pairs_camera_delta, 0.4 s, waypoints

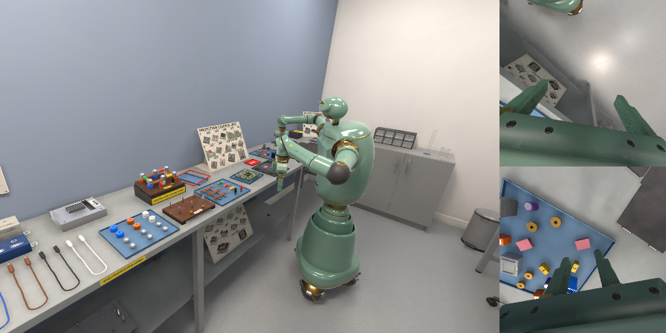R 258 -188 2009, -8 93 36, 99 3 14, 40. L 148 87 1181, -7 93 37, -7 36 -93, 110. Base. Camera 627, 7 -93 -37

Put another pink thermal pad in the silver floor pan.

R: position x=-3 y=+56 z=+26 rotation rx=+0.5 ry=-0.2 rz=-0.4 | L: position x=+0 y=+0 z=+0 | base forward=+0 left=+0 turn_left=+0.0
